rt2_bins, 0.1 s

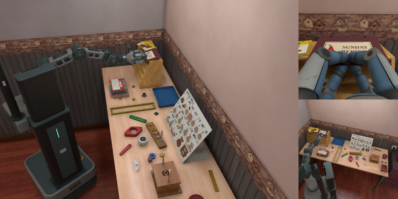R -165 -863 246, -51 -86 0, -61 37 -70, 6, tips 0 -12 156, 12 0 157, 0 13 157, -13 0 157. Base. Camera -1489 356 1184, 57 -55 -61, -69 -73 1

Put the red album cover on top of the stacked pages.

0 129 130 129 128 128 128 255 128 127 129 128 128 129 128 128 128 128 128 128 128 128 128
